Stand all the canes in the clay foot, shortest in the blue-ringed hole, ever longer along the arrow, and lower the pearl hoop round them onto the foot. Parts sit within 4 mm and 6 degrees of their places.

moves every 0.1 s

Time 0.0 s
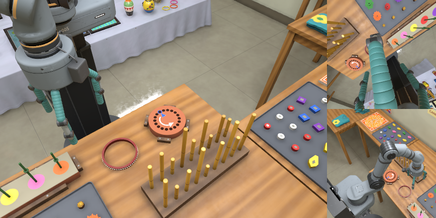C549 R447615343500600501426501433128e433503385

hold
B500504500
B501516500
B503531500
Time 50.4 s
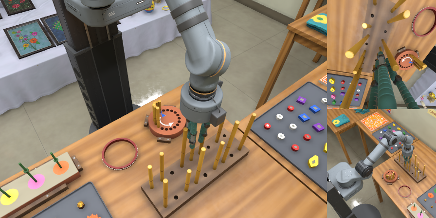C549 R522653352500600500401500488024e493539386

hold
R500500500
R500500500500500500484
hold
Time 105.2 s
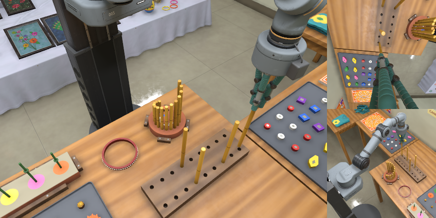C549 R563624364500600500400500506010e517540401

R469495528e469458512
R462500533
R460501536
R460502536
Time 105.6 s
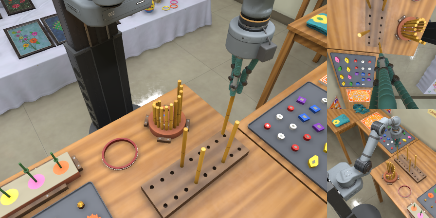C549 R548623377501600499400501506010e503523407

R460503536
R460503535
R460502534
R460502535
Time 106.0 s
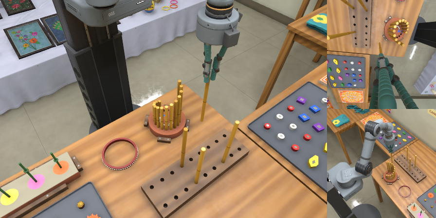C549 R531624392501600499400501506010e491512415

R461502534
R464502530
R468503522
R473506510
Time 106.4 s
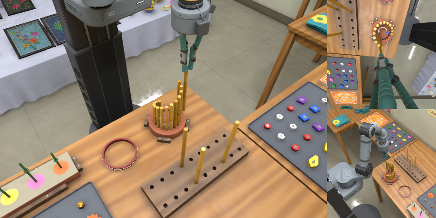C549 R516624404500600499400500506010e481505421

R478508499
R487506496
hold
hold
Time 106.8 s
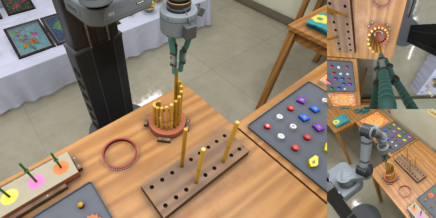C549 R509627404500600500400500506010e478505420

hold
R501503499
R501506498
R501508498
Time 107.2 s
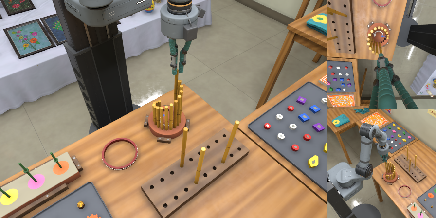C549 R510628403499600500400499506010e480506419

R501509500
R501513501
R501515502
R501511502
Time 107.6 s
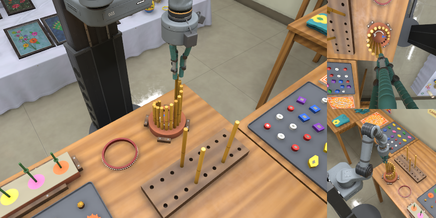C549 R510633404499600500400499506010e484508417

hold
hold
hold
R500501500500500499513
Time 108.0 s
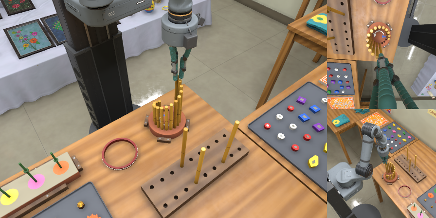C549 R510634404500600500400500506010e484509417

hold
hold
hold
R500498499
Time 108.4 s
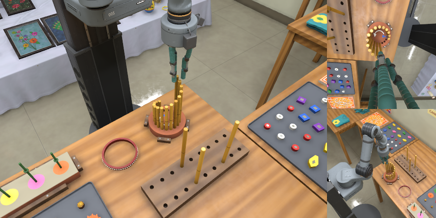C549 R510634404500600500400500506024e484509417

R501489497
R501480492
R503482479
R506489465
